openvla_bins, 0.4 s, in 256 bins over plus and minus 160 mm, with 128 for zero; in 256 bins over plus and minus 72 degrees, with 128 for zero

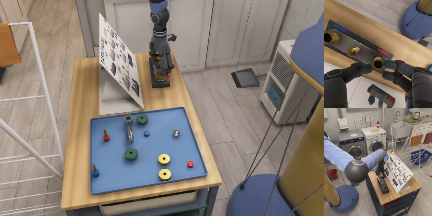R -9 -179 1295, 0 73 69, 52 59 -62, 24, tips 0 -25 161, 15 21 160, -15 21 160. Camera 837, 0 -73 -69

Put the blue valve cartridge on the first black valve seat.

128 122 122 128 128 128 36 128 129 127 128 128 128 128 128 128
